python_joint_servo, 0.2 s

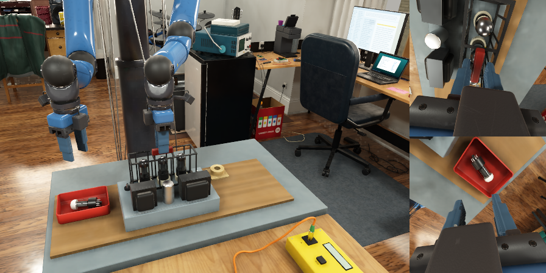R joints 12 24 86 0 -110 -58, 560 -315 191, 0 1 -100, 73 -69 -1, 46. L joints -30 46 46 0 -92 -64, 606 -85 185, 0 0 -100, -100 6 0, 25. Torso joints 817. Base. Camera 1378 -296 634, -81 36 -46, 40 92 2
right.servo_j([0.207, 0.412, 1.500, 0.006, -1.917, -1.021])
right.gripper.move(0.046)
left.servo_j([-0.519, 0.805, 0.795, 0.002, -1.600, -1.109])
left.gripper.move(0.025)
torso.move(0.817)
base.move(0.000, 0.000, 0.000)

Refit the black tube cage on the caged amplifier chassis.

right.servo_j([0.207, 0.412, 1.501, 0.005, -1.917, -1.021])
left.servo_j([-0.516, 0.807, 0.929, -0.005, -1.741, -1.113])
left.gripper.move(0.065)
